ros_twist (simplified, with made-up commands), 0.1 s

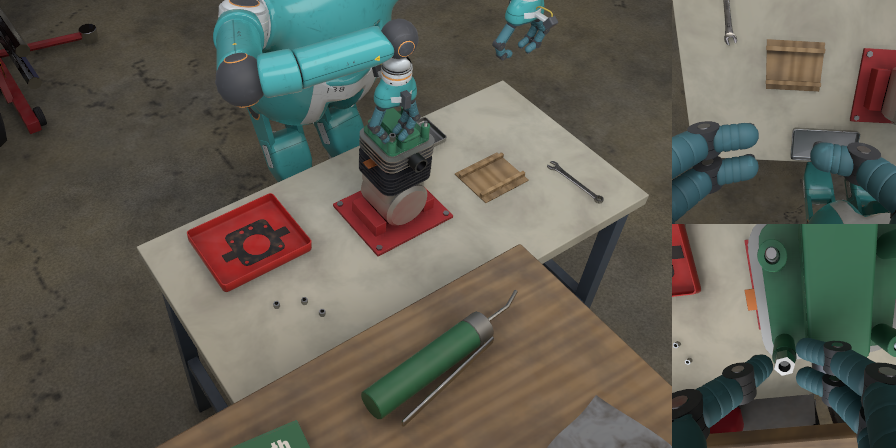R 436 -97 300, 0 0 -100, 7 100 0, 16, tips 0 -17 145, 12 17 147, -12 16 147. L 423 248 351, 1 0 -100, -1 -100 0, 32, tips 0 25 129, 12 -24 130, -12 -24 130. Base. Camera 1367 -857 1374, -55 37 -75, 56 83 -1

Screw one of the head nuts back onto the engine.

right_twist: {linear: {x: 0.005, y: 0.000, z: 0.005}, angular: {x: 0.01, y: 0.00, z: 2.17}}
right_gripper: {position: 0.016}
right_thumb: {thumb_x: 0.000, thumb_y: 0.000, thumb_z: 0.000}
right_index: {index_x: 0.000, index_y: 0.000, index_z: 0.000}
right_middle: {middle_x: 0.000, middle_y: 0.000, middle_z: 0.000}
left_twist: {linear: {x: 0.000, y: 0.000, z: 0.000}, angular: {x: 0.00, y: 0.00, z: 0.00}}
left_gripper: {position: 0.032}
left_thumb: {thumb_x: 0.000, thumb_y: 0.000, thumb_z: 0.000}
left_index: {index_x: 0.000, index_y: 0.000, index_z: 0.000}
left_middle: {middle_x: 0.000, middle_y: 0.000, middle_z: 0.000}
cmd_vel: {linear: {x: 0.000, y: 0.000}, angular: {z: 0.00}}
